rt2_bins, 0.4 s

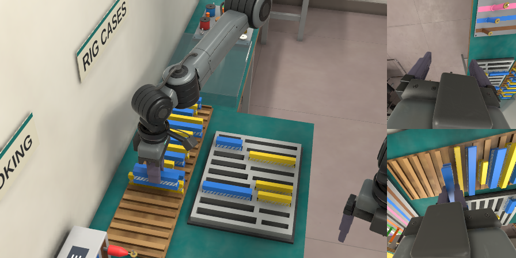R 372 -289 87, 0 0 -100, -96 -27 0, 17. L 449 208 228, 0 0 -100, 0 -100 0, 94. Base. Camera 1081 187 953, -67 -36 -65, -48 88 1

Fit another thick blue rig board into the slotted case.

0 91 174 132 128 128 128 255 128 128 128 128 128 128 0 128 128 128
